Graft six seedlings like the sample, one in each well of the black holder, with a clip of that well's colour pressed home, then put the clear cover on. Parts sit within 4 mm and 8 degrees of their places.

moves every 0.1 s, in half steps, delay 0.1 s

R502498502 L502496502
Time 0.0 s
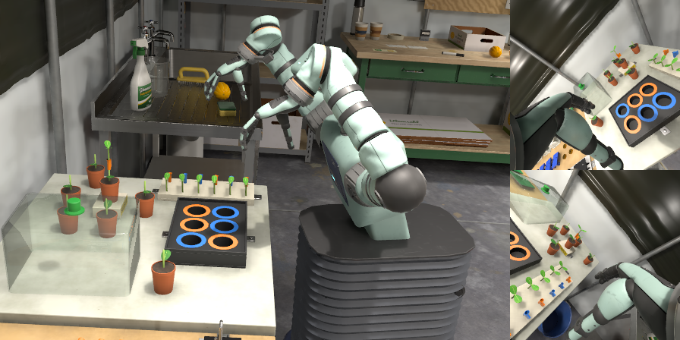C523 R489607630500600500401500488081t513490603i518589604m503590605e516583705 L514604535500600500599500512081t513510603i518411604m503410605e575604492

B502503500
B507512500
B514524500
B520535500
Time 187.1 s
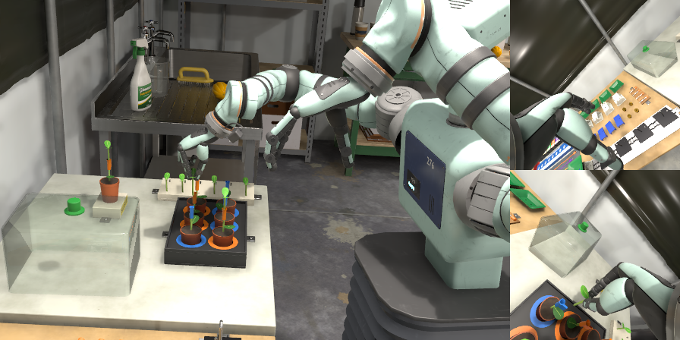C523 R474627539500600500400500507000t512530605i514543606m506537560e528589609 L522565421500600500599500512081t513510603i518411604m503410605e592559380

R503510488
hold
R504498502500500500500
hold
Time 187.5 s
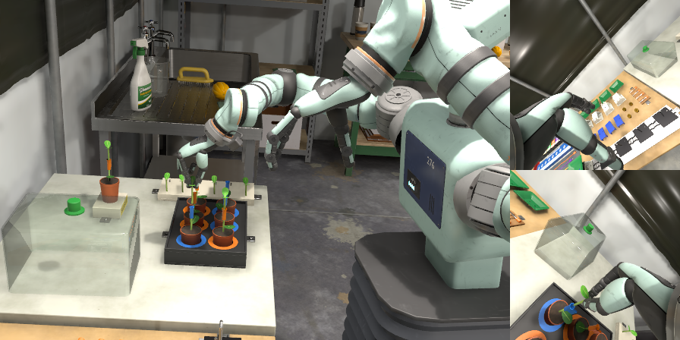C523 R474630536500600500400500507000t512530605i514543606m506537560e525591605 L522565421500600500599500512081t513510603i518411604m503410605e592559380

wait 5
R502498502
hold
hold
R500506504
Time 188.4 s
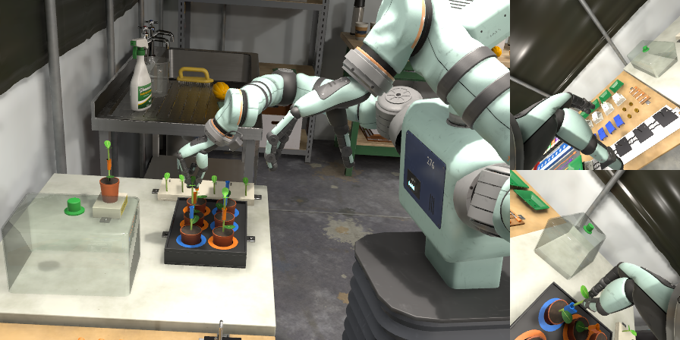C523 R474630537500600500400500507000t512530605i514543606m506537560e525591605 L522565421500600500599500512081t513510603i518411604m503410605e592559380

R500514504
R502516504
R502516502
R502514500
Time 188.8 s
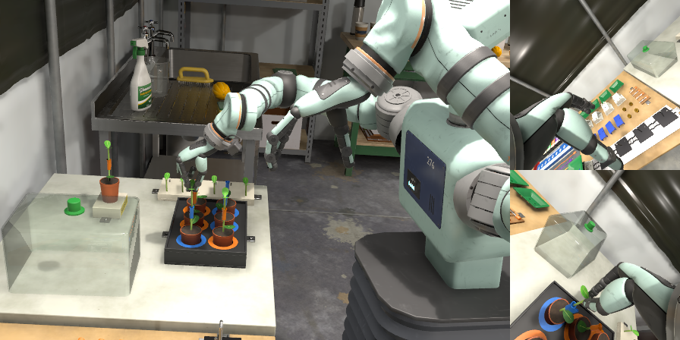C523 R474633537500600500400500507000t512530605i514543606m506537560e526593605 L522565421500600500599500512081t513510603i518411604m503410605e592559380

R502512500
R502508502
hold
hold
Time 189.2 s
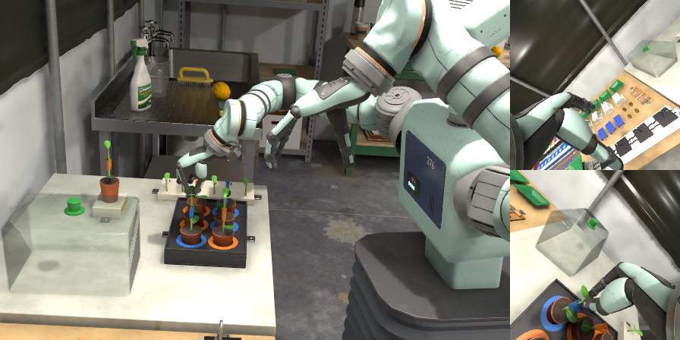C523 R474636537500600500400500507000t512530605i514543606m506537560e526594605 L522565421500600500599500512081t513510603i518411604m503410605e592559380

hold
Rt500502500i500499500
Rt500501500i500501500
Rt500499500
Rt500498499i500502500
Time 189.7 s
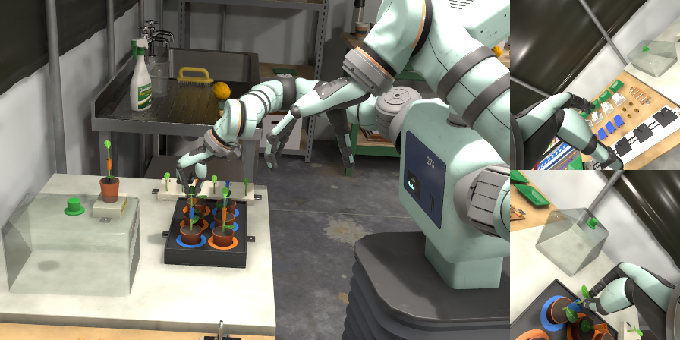C523 R474636537500600500400500507000t512530605i514544606m506537560e526594606 L522565421500600500599500512081t513510603i518411604m503410605e592559380

Rt500498500i499504501
Rt500498500i499505501
Rt501492500i498517501m500500501
Rt500495499i498513500m500500502
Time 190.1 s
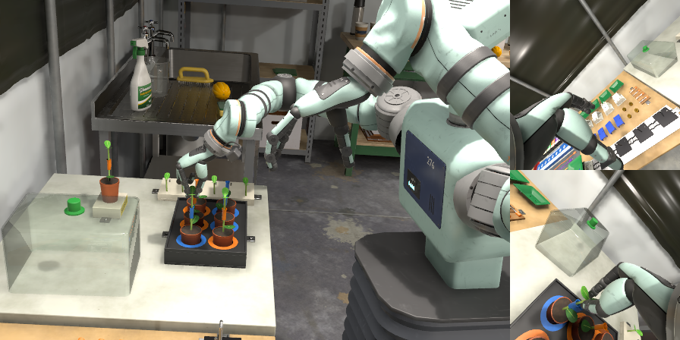C523 R474636537500600500400500507001t512527605i514544606m506537560e526594606 L522565421500600500599500512081t513510603i518411604m503410605e592559380

Rt500498500i499507499
Rt500501500
Rt500502500
hold
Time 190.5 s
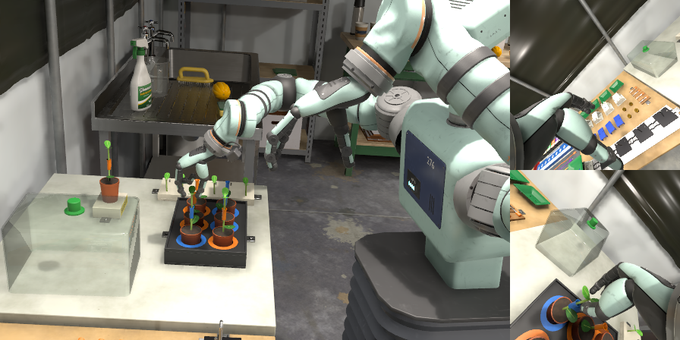C523 R474636537500600500400500507009t513524605i512555606m506537562e526594606 L522565421500600500599500512081t513510603i518411604m503410605e592559380

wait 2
R502476502
R499454508
R493450531
R484456561
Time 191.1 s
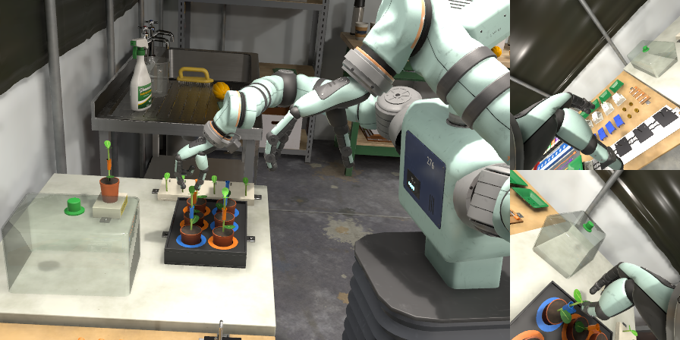C523 R473630539500600500400500507009t512524605i512555606m506537562e526592606 L522565421500600500599500512081t513510603i518411604m503410605e592559380

R476482580500498500500
R471510590
R470524594
R473528592
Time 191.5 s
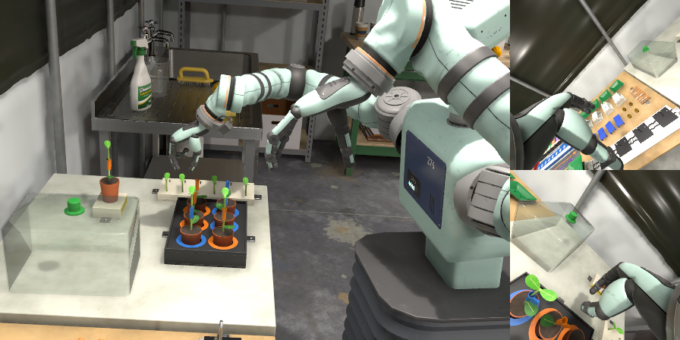C523 R467629556500600500400500506009t512525605i512555606m506537562e533590615 L522565421500600500599500512081t513510603i518411604m503410605e592559380

R473528590
R473530590
R473528588
R473528590500498502500
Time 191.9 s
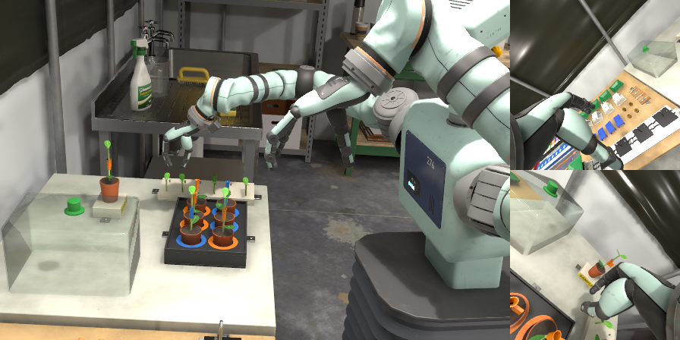C523 R461636576500600500400501506009t512525605i512555606m506537562e541592623 L522565421500600500599500512081t513510603i518411604m503410605e592559380

R473530590
R473530588
R476530578502500500500
R479530566
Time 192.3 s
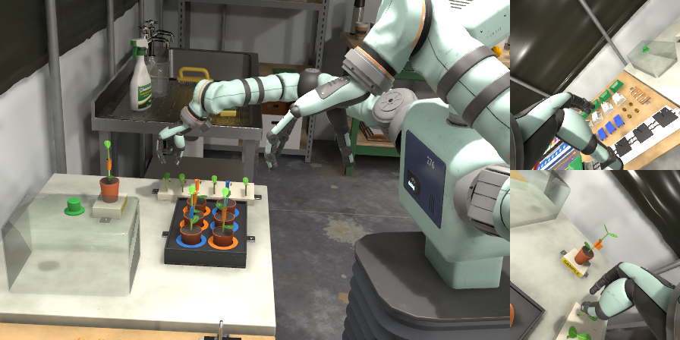C523 R454643596500600499400500505009t512525605i512555606m506537562e545595626 L522565421500600500599500512081t513510603i518411604m503410605e592559380

R487528545
R494522523
R499510508
hold
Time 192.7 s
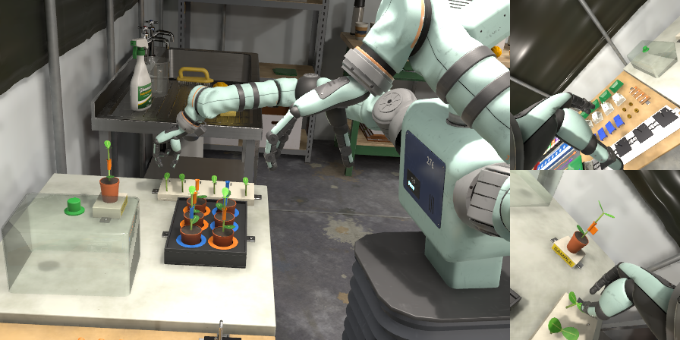C523 R452649604500600500400500505009t512525605i512555606m506537562e545598626 L522565421500600500599500512081t513510603i518411604m503410605e592559380

hold
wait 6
R502496498
R502496496
hold
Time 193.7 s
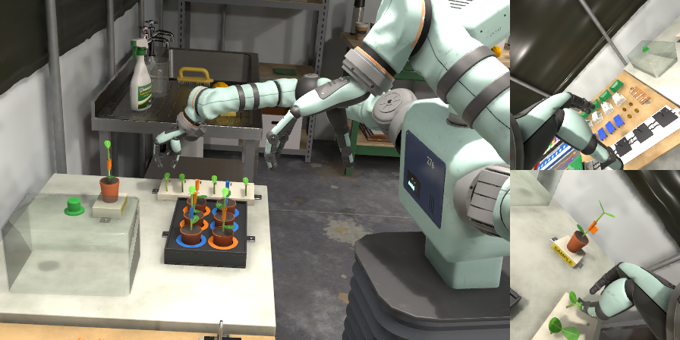C523 R452649604500600500400500505009t512525605i512555606m506537562e545598626 L522565421500600500599500512081t513510603i518411604m503410605e592559380

hold
hold
R502512500
R500528502
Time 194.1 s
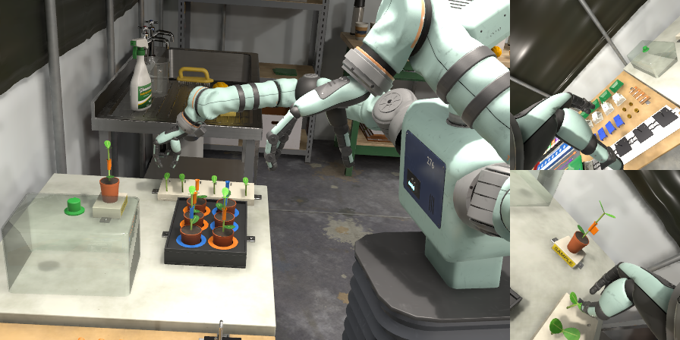C523 R451649604500600500400500505009t512525605i512555606m506537562e545598626 L522565421500600500599500512081t513510603i518411604m503410605e592559380

R500532502
R502528500
R502524500
R502518500
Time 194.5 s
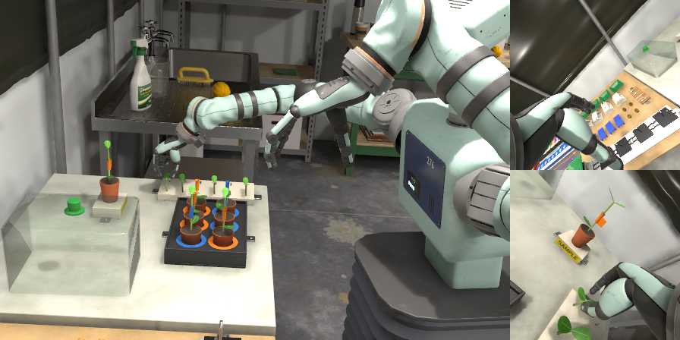C523 R451657604500600500400500505009t512525605i512555606m506537562e545602625 L522565421500600500599500512081t513510603i518411604m503410605e592559380

R504508500
hold
R502498498
hold
R502496500t500503500i500496500
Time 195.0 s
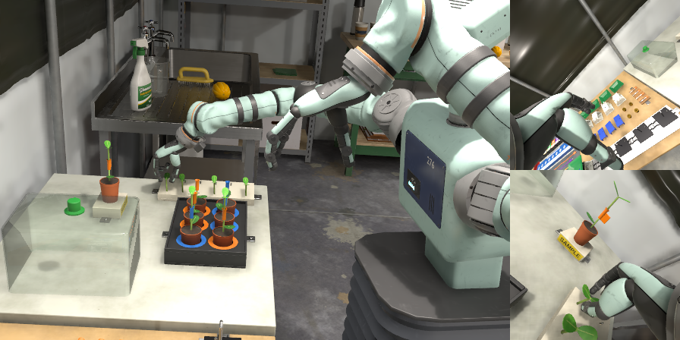C523 R451659604500600500400500505009t512525605i512555606m506537562e545603625 L522565421500600500599500512081t513510603i518411604m503410605e592559380

Rt500505500i501494500
Rt500505500i501494500
Rt500505500i501493500
Rt500505500i501494500
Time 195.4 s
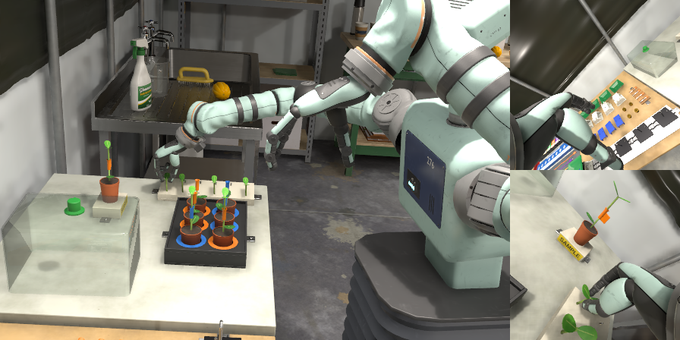C523 R451659604500600500400500505001t513529605i513549606m506537562e545603625 L522565421500600500599500512081t513510603i518411604m503410605e592559380

Rt500505500i501494499
Rt500505500
Rt500503499i500495499
Rm500500499
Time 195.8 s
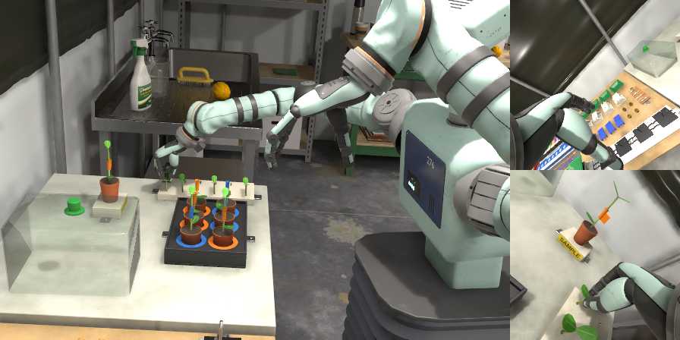C523 R451659604500600500400500505000t512532605i514545606m506537562e545603625 L522565421500600500599500512081t513510603i518411604m503410605e592559380

Rm500500498
Rt501503499
R502494498
R502482498
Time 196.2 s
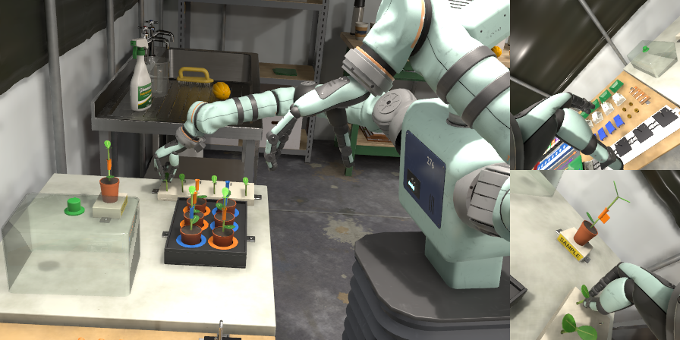C523 R451659604500600500400500505000t512531605i514544606m506537560e545603625 L522565421500600500599500512081t513510603i518411604m503410605e592559380

R502468498
R509454487
R517444470
R528444446
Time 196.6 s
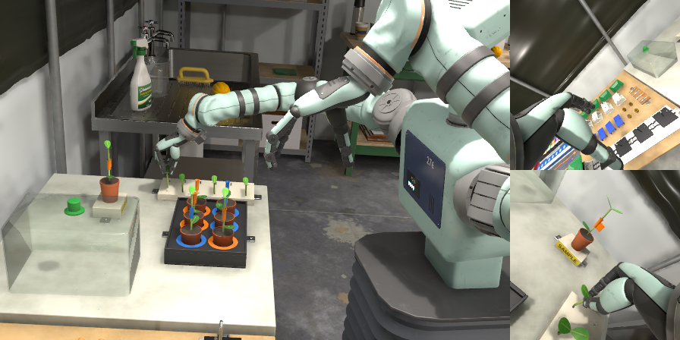C523 R452652602500600500400500505000t513531605i514544606m506537560e545600626 L522565421500600500599500512081t513510603i518411604m503410605e592559380

R535446427
R538452421
R538456417
R541458416
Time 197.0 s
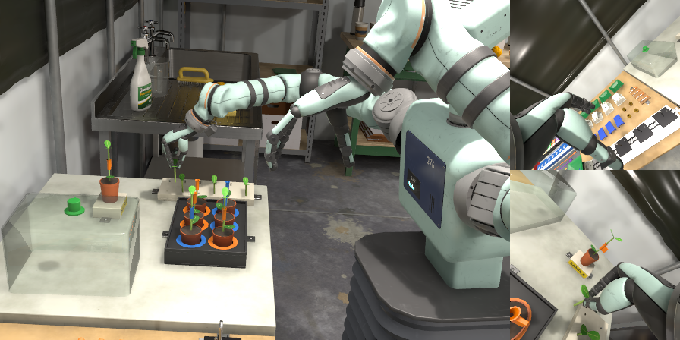C523 R460641587500600500400500505000t513531605i514544606m506537560e546595627 L522565421500600500599500512081t513510603i518411604m503410605e592559380

R543458416498502500500
R541460416
R540460418
R538466423500500498500
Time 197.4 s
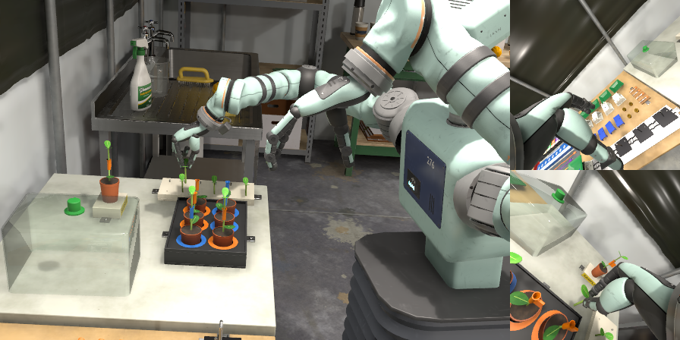C523 R468632568499600500400499506000t513531605i514544606m506537560e542592624 L522565421500600500599500512081t513510603i518411604m503410605e592559380

R535474433
R525490452
R515504473
R507504489
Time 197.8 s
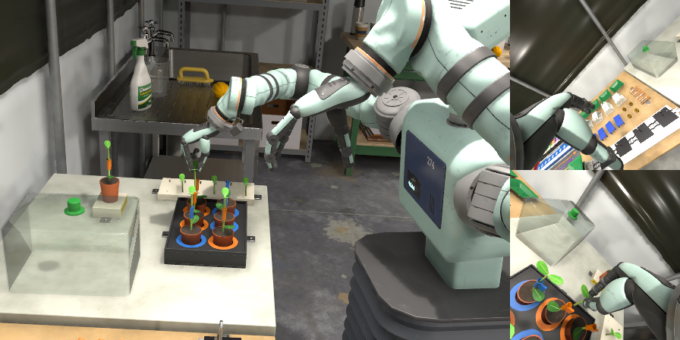C523 R474629556500600500400500506000t513531605i514544606m506537560e536591619 L522565421500600500599500512081t513510603i518411604m503410605e592559380

hold
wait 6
R502498502
hold
R502498502
